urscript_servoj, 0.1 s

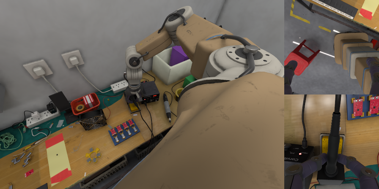R joints 85 55 -120 98 -54 -13 75, 358 -411 86, 9 -5 -100, 56 83 1, 13, tips 0 -14 145, 0 16 146. L joints 134 46 -116 137 -73 25 -92, 279 284 339, 0 0 -100, 0 -100 0, 126, tips 0 75 146, 0 -74 147. Torso joints 574. Base. Head -55 50. Camera 61 -64 689, 37 -53 -77, -82 -57 0
servoj([1.4809, 0.9629, -2.0964, 1.7057, -0.9394, -0.2282, 1.3096]) # right
rq_move(228) # right
set_thumb([0.000, -0.014, 0.145]) # right
set_index([0.000, 0.016, 0.146]) # right
servoj([2.3375, 0.7998, -2.0249, 2.3972, -1.2721, 0.4288, -1.5984]) # left
rq_move(0) # left
set_thumb([0.000, 0.075, 0.146]) # left
set_index([0.000, -0.074, 0.147]) # left
set_torso([0.574])
set_base([0.000, 0.000, 0.0000])
set_head([-0.9599, 0.8732])

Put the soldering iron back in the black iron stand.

rq_move(220) # right
set_thumb([0.000, -0.017, 0.145]) # right
set_index([0.000, 0.020, 0.146]) # right
set_base([0.000, 0.000, -0.0003])
